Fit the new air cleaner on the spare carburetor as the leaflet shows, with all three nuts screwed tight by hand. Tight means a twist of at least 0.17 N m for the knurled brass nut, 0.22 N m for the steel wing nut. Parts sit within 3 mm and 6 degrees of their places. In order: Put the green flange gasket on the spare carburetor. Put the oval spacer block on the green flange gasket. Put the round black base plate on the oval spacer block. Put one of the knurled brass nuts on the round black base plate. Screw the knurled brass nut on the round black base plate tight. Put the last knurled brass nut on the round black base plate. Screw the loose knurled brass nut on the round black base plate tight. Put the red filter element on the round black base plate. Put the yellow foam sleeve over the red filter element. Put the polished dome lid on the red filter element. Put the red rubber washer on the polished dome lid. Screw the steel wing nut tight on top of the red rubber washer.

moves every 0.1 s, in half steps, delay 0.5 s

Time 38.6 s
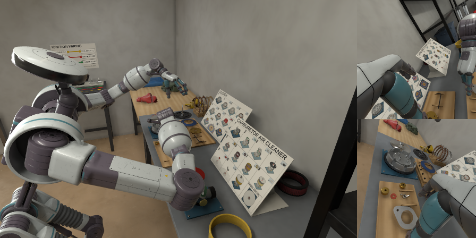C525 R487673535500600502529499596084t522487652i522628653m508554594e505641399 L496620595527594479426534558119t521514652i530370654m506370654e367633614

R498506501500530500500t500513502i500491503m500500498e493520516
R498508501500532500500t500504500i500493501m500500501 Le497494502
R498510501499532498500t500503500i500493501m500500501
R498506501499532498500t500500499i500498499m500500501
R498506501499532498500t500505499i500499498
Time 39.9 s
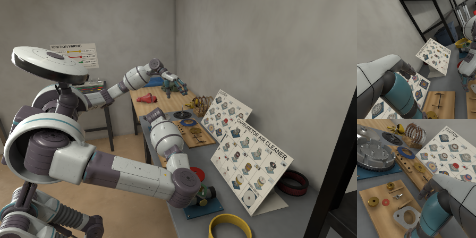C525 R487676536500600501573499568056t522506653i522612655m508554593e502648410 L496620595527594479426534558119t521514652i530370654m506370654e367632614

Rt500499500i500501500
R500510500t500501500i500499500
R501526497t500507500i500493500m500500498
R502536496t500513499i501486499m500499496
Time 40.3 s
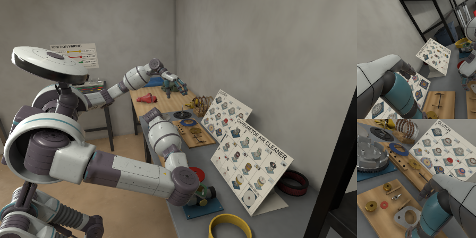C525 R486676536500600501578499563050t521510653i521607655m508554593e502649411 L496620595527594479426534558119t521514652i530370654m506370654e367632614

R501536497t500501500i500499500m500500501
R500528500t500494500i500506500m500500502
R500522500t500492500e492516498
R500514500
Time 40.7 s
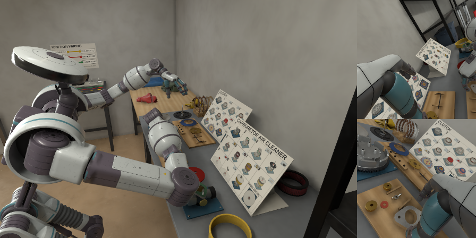C525 R486679536500600501578499563046t521512653i521604655m508554593e501650411 L495620595527594479426534557119t521514652i530370654m506370654e367632614

hold
hold
R498506501
R498504501t501502501i500498500
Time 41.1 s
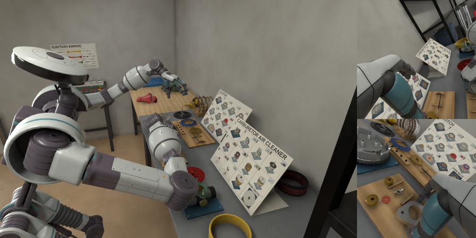C525 R487685535500600501578499563046t521513653i522604655m508554593e500653409 L495620595527594479426534558119t521514652i530370654m506370654e367632614

Rt501506500i500495500
hold
R500504500t501505500i500495500
Rt501505500i500495500
Ri500495500
Rt500505500i499500500
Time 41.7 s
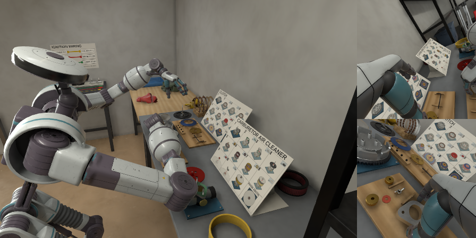C525 R487685535500600501578500563045t521513653i522603655m508554593e500653409 L496620595527594479426534558119t521514652i530370654m506370654e367632614

R500502500t500501500i500499500
R500496500t501507500i501493500m500500498
R501486502t501514499i502486499m500499496
R501472502t501518498i502482497
R500464500m500500496
R500456500t501519497i502481497m500500496
R500456500m500500496
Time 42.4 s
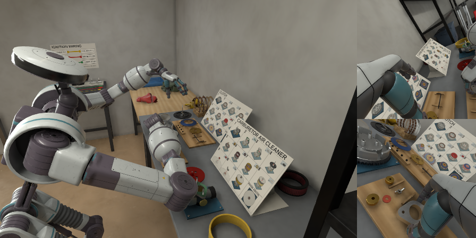C525 R486685535500600501578499563040t521516653i521598655m508554593e500653409 L495620595527594479426534558119t521514652i530370654m506370654e367632614

R500470500m500500496
Rm500500496
hold
Rm500500496
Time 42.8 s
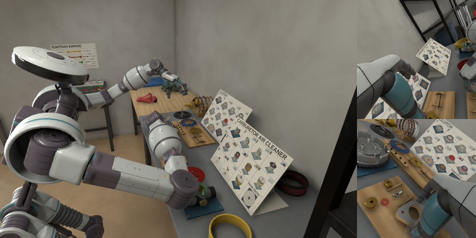C525 R487679535500600501578499563036t521518653i521596654m508554588e502649410 L496620595527594479426534558119t521514652i530370654m506370654e367632614

R502496499
R504472491e503492501
R508444482m500502499
R512426470
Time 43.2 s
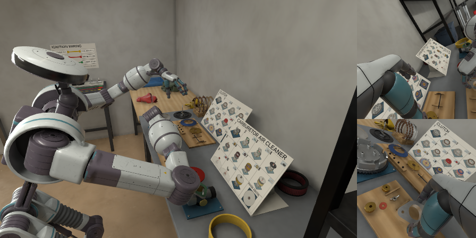C525 R487674535500600501578499563036t521518653i521596655m508554583e502647411 L496620595527594479426534557119t521514652i530370654m506370654e367632614

R516424456500502500500
R520444440498512501500e523440452
R527468422498520501500e518448436
R530486413500524500500e514452420
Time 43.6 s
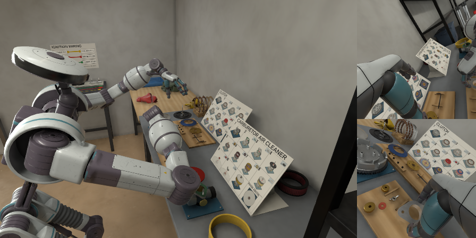C525 R487670534500600501578499563036t521518653i521596655m508554580e503645410 L496620595527594479426534557119t521514652i530370654m506370654e367632614

R533498409500524500500e508456414
R533498409498524501500e501470418
R531500410499524503500
R529502411501524502500
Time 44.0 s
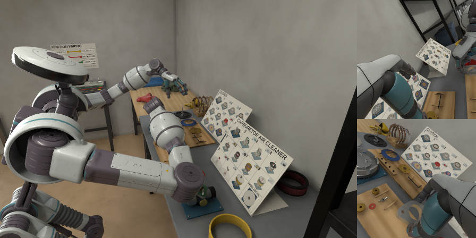C525 R491657523501600501581499558037t522518653i521596655m508556579e508634400 L496620595527594479426535557119t521514652i530370654m506370654e367632614

R531502410498524501500e491462417
R531502410498524501500e489454416
R531498410500524500500
R531500410498524501500
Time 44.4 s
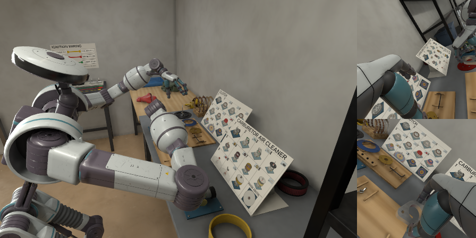C525 R498656504501600502590498543037t521518653i521596655m508556579e508629382 L496620595527594479426535557119t521514652i530370654m506370654e367632614

R531500410498524501500
R532502412500522500500
R531502410500522500500
R531500410498524501500
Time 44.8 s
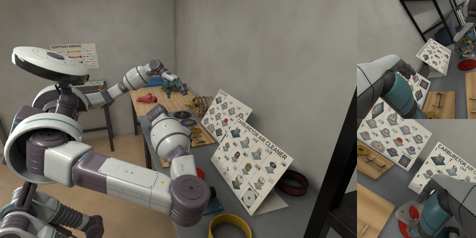C525 R505656484501600503597499526037t521518653i521596655m508556579e504623363 L496620595527594479426535557119t521514652i530370654m506370654e367632614

R531500410498524501500
R530500413500524500500
R530500413500524500500t500519497m500500499
R528500417500522500500
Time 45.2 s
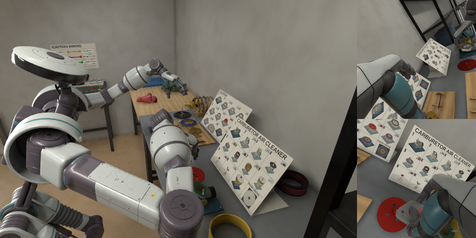C525 R512657465501600503600499509037t521518653i521596655m508556579e497622345 L496620595527594479426535557119t521514652i530370654m506370654e367632614

R525500428499518498500
R514498457497512499500
hold
R501500502
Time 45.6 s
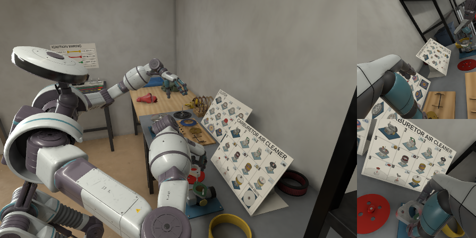C525 R519657445501600503600500491037t521518653i521596655m508556579e488619330 L496620595527594479426535557119t521514652i530370654m506370654e367632614

hold
hold
hold
R500508500503500501500
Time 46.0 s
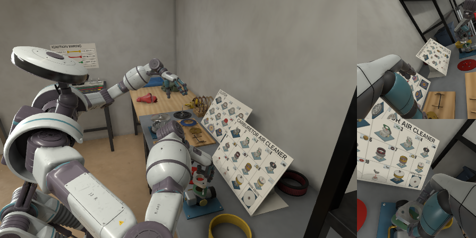C525 R523657433501600503598499480037t521518653i521596655m508556578e483617323 L495620595527594479426534558119t521514652i530370654m506370654e367632614

R502516499
R502516499503500501500
R502510499
R500508500
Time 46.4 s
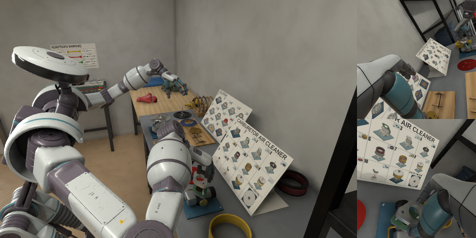C525 R523657433501600502598499480037t521518653i521596655m508556578e484618323 L496620595527594479426534557119t521514652i530370654m506370654e367632614

R499508498
hold
hold
hold
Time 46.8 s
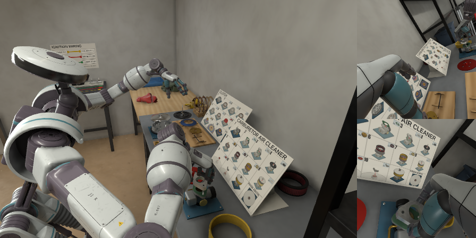C525 R523660433500600504598500480037t521518653i521596655m508556578e482619322 L496620595527594479426534558119t521514652i530370654m506370654e367632614

R500510500
R500520500
R500524500
R500522500
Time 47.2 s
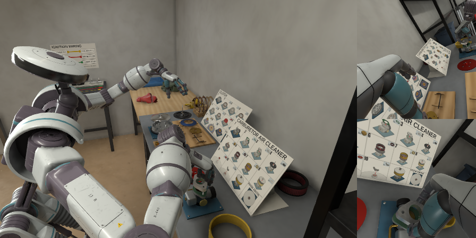C525 R523661433501600504598500480037t521518653i521596655m508556578e482619322 L496620595527594479426534558119t521514652i530370654m506370654e367632614

R498516501
R498512501
hold
R500502500
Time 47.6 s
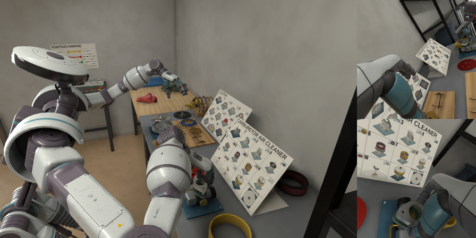C525 R523664433501600504598500480037t521518653i521596655m508556578e482620322 L496620595527594479426534558119t521514652i530370654m506370654e367632614

hold
hold
Rt500509499i501490499
Rt499500500i500499500
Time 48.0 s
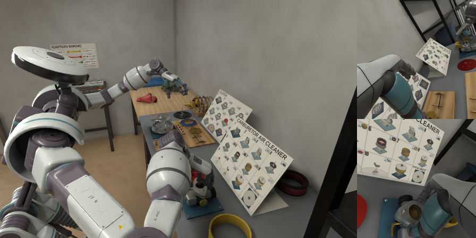C525 R523667433501600504598500480037t521519653i521596655m508556578e481621322 L496620595527594479426534558119t521514652i530370654m506370654e367632614

Rt500499500i500501500
hold
Rt501500500i500501500
Rt500499500
Rt500495500i500505500m500500501
Rt500492500i500508500m500499507
Rt501495500m500498509
Ri501503500m500498509
Rm500500507
Ri500499500m500501505
